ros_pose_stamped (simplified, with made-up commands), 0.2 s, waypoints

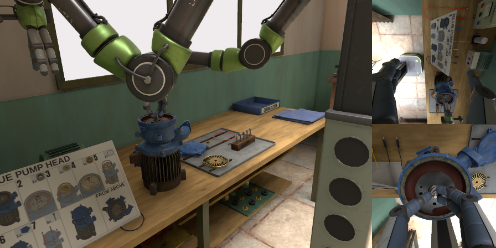R 572 107 306, 1 0 -100, 11 -99 0, 8, tips 0 -13 144, 12 12 145, -12 13 145. L 472 509 539, 0 0 -100, 100 -7 0, 126, tips 0 75 145, 12 -74 147, -12 -74 147. Base. Camera -261 699 592, 71 -64 -31, -68 -73 -4
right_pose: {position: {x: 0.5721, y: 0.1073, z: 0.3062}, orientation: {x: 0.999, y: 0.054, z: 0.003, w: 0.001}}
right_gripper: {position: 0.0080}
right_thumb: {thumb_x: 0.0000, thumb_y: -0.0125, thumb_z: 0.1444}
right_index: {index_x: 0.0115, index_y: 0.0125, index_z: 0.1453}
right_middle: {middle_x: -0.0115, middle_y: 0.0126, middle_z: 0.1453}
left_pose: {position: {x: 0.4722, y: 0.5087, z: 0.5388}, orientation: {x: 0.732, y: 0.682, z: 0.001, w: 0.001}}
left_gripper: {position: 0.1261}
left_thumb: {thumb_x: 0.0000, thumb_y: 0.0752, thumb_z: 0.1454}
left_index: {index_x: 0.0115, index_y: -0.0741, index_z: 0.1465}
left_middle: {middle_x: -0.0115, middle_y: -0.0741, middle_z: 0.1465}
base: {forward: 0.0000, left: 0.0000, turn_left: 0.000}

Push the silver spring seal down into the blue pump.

right_pose: {position: {x: 0.5709, y: 0.1076, z: 0.2924}, orientation: {x: 0.998, y: 0.055, z: 0.000, w: -0.001}}
right_gripper: {position: 0.0000}
right_thumb: {thumb_x: 0.0000, thumb_y: -0.0088, thumb_z: 0.1431}
right_index: {index_x: 0.0115, index_y: 0.0095, index_z: 0.1460}
right_middle: {middle_x: -0.0115, middle_y: 0.0098, middle_z: 0.1452}
left_pose: {position: {x: 0.4743, y: 0.5095, z: 0.5378}, orientation: {x: 0.732, y: 0.682, z: 0.000, w: 0.001}}
